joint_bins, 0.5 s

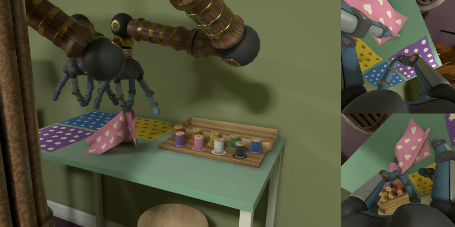R joints 26 59 -94 115 60 -100 78, 503 34 947, 0 0 -100, 99 15 0, 0, tips 0 0 176, 116 0 177, 0 19 177, -116 0 177. L joints -70 54 98 126 -56 -105 -46, 509 227 947, 0 0 -100, -99 -15 0, 0, tips 0 7 178, 134 0 167, 0 -10 178, -131 0 168. Torso joints 438. Base. Camera -404 -599 1232, 86 43 -27, 45 -89 0

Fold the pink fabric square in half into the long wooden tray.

128 129 128 128 129 129 128 0 128 128 128 128 128 128 128 128 128 128 128 128 128 129 128 128 127 129 127 0 128 128 128 126 128 129 128 128 128 128 128 128 128 128 128 128
